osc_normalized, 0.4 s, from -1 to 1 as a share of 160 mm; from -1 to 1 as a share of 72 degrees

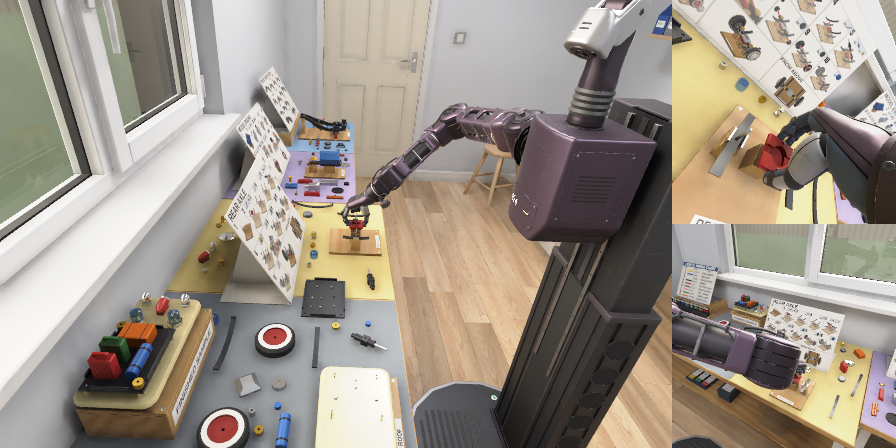R 446 -387 78, 1 -12 -99, 99 -16 3, 42, tips 12 10 105, 21 63 105, 5 66 106, -9 36 46, -18 35 42. Base. Camera 501 751 734, 1 -86 -50, -100 -3 3

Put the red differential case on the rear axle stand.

[0.000, 0.009, -0.041, 0.007, -0.001, 0.004, 0.32, 0.003, -0.007, 0.000, -0.006, -0.002, 0.000, 0.002, 0.010, 0.000, 0.000, 0.000, 0.000, 0.000, 0.000, 0.000, 0.000, 0.000, 0.000]
